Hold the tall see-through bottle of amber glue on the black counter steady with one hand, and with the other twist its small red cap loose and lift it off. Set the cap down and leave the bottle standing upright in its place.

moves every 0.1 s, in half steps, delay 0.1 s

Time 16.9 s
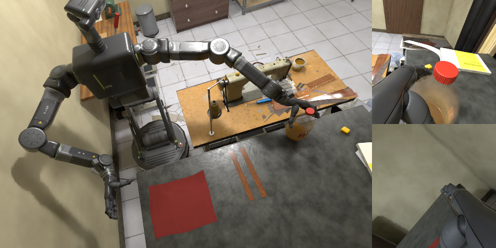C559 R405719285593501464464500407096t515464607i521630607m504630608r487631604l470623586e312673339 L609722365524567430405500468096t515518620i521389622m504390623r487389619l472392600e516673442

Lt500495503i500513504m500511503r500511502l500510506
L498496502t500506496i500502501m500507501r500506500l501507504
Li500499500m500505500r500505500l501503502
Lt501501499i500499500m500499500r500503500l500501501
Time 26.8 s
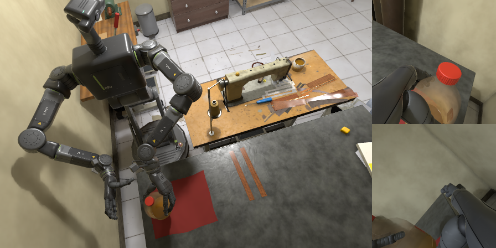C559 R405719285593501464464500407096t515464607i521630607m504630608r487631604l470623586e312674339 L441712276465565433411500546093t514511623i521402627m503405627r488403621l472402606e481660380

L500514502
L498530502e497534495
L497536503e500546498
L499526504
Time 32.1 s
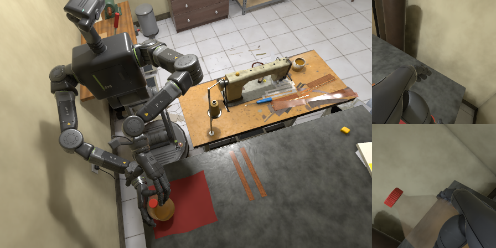C559 R443723275593501464464500407096t516478617i521615619m504616620r487616616l473610598e346688343 L443667279465565433411500546096t515521618i521385619m504385620r487384616l472388597e484643387

Rt499500500
hold
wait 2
Rt501500500
L495498503
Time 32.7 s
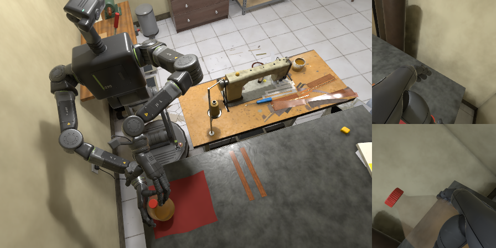C559 R443723275593501464464500407096t515478618i521615619m504616620r487616616l473610598e346688343 L443667279465565433411500546096t515521618i521385619m504385620r487384616l472388597e484643387

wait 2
Rt500499500 L498498502
hold
Rt500505503i500495503m500494503r500494504l499490506
R500498498t500511506i500489506m500488505r500489505l500486509
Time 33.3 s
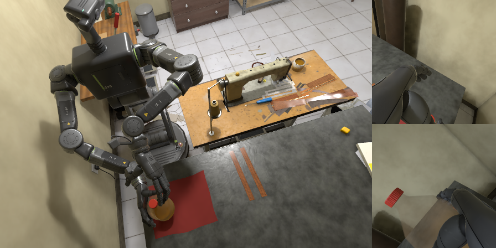C559 R443723275593501464464500407096t515478618i521615619m504616620r487616616l473610598e346688343 L443667279465565433411500546096t515521618i521385619m504385620r487384616l472388597e484643387

R501498494t500507504i500489506m500488505r500487504
R503498495500500498500t500497498i500488504m500489503r500488502l499503498
Ri500501500m500493501
R500500500r500494500l499506497
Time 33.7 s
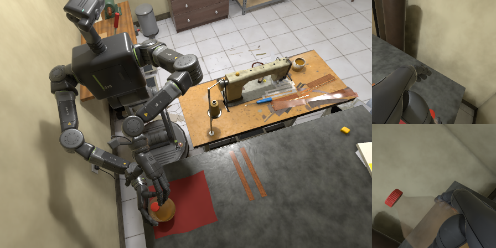C559 R443723274593500464464500407096t516480620i521603625m504601626r488600621l472601604e347689343 L443667279465565433411500546096t515521618i521385619m504385620r487384616l472388597e484643387

Rm500496500r500495500l500504498
Rm500496499
R498496502t500510503i500494502m500499500r500500501l500499500
Rt500532507i499482505m500494500r500501500l500497502
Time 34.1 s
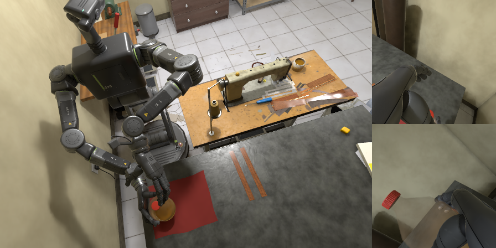C559 R443723274593500464464500407096t515478618i521607624m504596625r488596621l472606601e347689343 L443667279465565433411500546096t515521618i521385619m504385620r487384616l472388597e484643387

Rt501551504i499472505m500487500r500497501l500498501
Rt501553500i499467504m500484499r500491501
Rm500482499r500490501l500497502
Rl500496502
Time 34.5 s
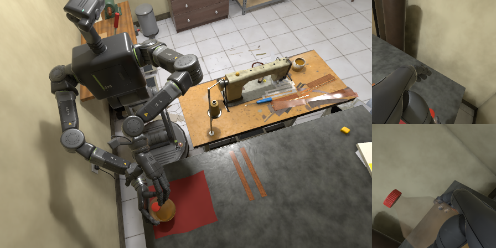C559 R443723274593500464464500407091t516492623i521600626m504596625r487596622l473601604e347689343 L443667279465565433411500546096t515521618i521385619m504385620r487384616l472388597e484643387

Rt500545498i499473503m501483499r501491500
hold
Rt499546497i499473503r501493501
Ri499472503m501482499r501495501
hold
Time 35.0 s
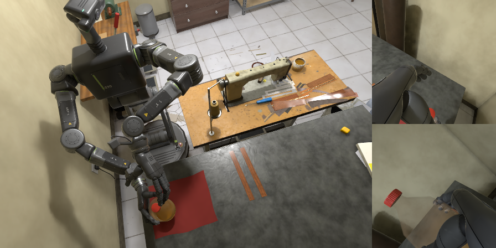C559 R443723274593500464464500407091t516492624i521600626m504596625r487596622l473598606e347689343 L443667279465565433411500546096t515521618i521385619m504385620r487384616l472388597e484643387

Rt498546497r501490501
hold
hold
R497496503
hold
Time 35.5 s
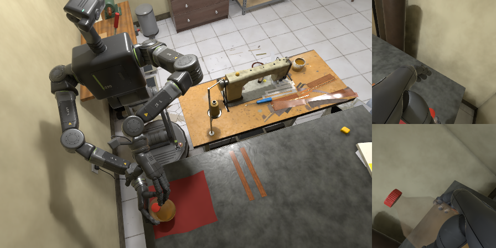C559 R443723274593500464464500407091t516492624i521600626m504596625r488596622l473598606e347689343 L443667279465565433411500546096t515521618i521385619m504385620r487384616l472388597e484643387

hold
Rt498545497
hold
hold
